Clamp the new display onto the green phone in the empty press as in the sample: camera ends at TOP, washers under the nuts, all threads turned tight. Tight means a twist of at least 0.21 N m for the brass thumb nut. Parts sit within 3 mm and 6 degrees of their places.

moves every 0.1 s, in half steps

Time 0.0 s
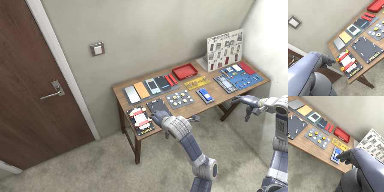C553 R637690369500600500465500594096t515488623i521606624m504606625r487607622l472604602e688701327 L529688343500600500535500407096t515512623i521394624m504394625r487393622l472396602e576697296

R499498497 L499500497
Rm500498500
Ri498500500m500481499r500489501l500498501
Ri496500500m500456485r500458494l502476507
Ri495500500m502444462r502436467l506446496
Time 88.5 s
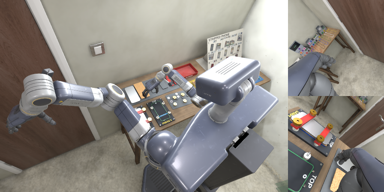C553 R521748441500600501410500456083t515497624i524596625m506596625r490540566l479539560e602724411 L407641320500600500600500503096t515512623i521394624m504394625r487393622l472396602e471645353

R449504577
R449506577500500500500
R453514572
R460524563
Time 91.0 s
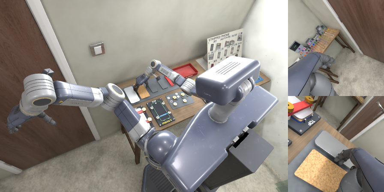C553 R504760461500600500410500456083t515497624i523595625m506596625r490540566l479539560e582708423 L407641320500600500600500503096t515512623i521394624m504394625r487393622l472396602e471645353

R496500495
Ri500501500
R507498500
R512500504i501501500m500501500
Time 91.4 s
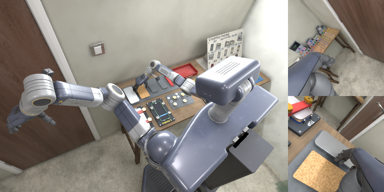C553 R504760460500600500410500456084t515497624i523596625m506596625r490540566l479539560e582708423 L407641320500600500600500503096t515512623i521394624m504394625r487393622l472396602e471645353

R510508503
R506514499
hold
Ri499500500
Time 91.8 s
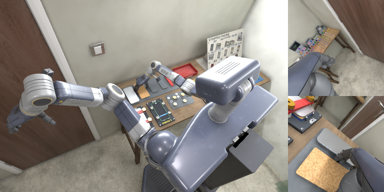C553 R505763461500600500410500456084t515497624i524596625m506596625r490540566l479539560e582708423 L407641320500600500600500503096t515512623i521394624m504394625r487393622l472396602e471645353

Rt500505500i499496500m500496500
Rt500506500i499495500m500495500
Rt500506500i500495500m500495500
Rt500505500i500495500m500495500
Rt500502500i500499500m500499500
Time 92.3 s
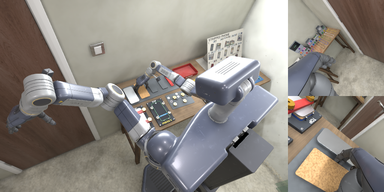C553 R505763461500600500410500456073t515503624i524591625m506591625r490540566l479539560e582708423 L407641320500600500600500503096t515512623i521394624m504394625r487393622l472396602e471645353

Rt500507501i500498501m500498500r500501498l500501498
Rr500500497l501500497
Rt500508500i500497500m500497499
Rt501506500i500496500m500496500r500500497l501500498
Rr500500497l500501498
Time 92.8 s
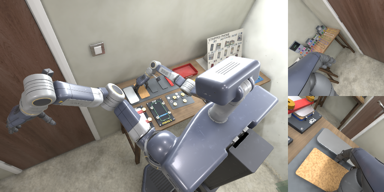C553 R505763461500600500410500456072t515504624i524591626m506592625r490540562l479539556e582708423 L407641320500600500600500503096t515512623i521394624m504394625r487393622l472396602e471645353

hold
hold
R504486498t500506500r500501498l500501498
R504472495
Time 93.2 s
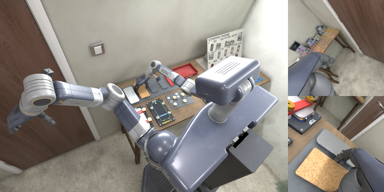C553 R505761461500600500410500456072t515504624i524591626m506591625r490540560l479540554e583708423 L407641320500600500600500503096t515512623i521394624m504394625r487393622l472396602e471645353

R511452486
R522438471e533512503
R538442451
R552456432
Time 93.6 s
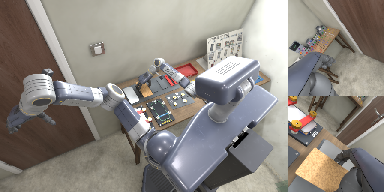C553 R511749453500600500410500456072t515504624i524591626m506591625r490541559l479541553e590712422 L407641320500600500600500503096t515512623i521394624m504394625r487393622l472396602e471645353

R559474419
R561488413
R564496413
R564500413498498499500
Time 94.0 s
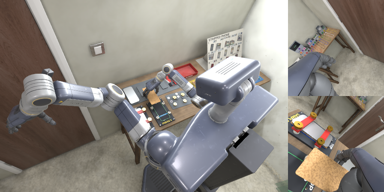C553 R524746434500600501410500456072t515504624i524591626m506591625r490541559l479541553e602725410 L407641320500600500600500503096t515512623i521394624m504394625r487393622l472396602e471645353

R563504414
R563510414e535540421
R558526421
R549542432
